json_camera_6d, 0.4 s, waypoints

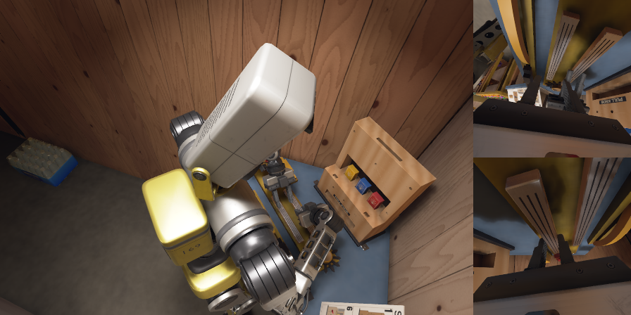R 257 212 1082, -26 1 97, -91 33 -25, 22. L 185 172 1046, 26 93 24, 92 -32 25, 44. Base. Camera 1018, -1 -61 -79
{"right": {"position": [0.257, 0.212, 1.082], "rotation": [0.321, 0.944, 0.071, -0.912, 0.328, -0.245], "gripper": 0.022}, "left": {"position": [0.185, 0.172, 1.046], "rotation": [-0.306, -0.155, 0.939, 0.915, -0.320, 0.245], "gripper": 0.044}, "base": [0.000, 0.000, 0.000]}

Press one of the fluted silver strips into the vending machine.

{"right": {"position": [0.302, 0.186, 1.009], "rotation": [0.684, 0.721, -0.108, -0.725, 0.658, -0.203], "gripper": 0.000}, "left": {"position": [0.169, 0.176, 1.043], "rotation": [-0.340, -0.118, 0.933, 0.936, -0.135, 0.324], "gripper": 0.044}, "base": [0.000, 0.000, 0.000]}
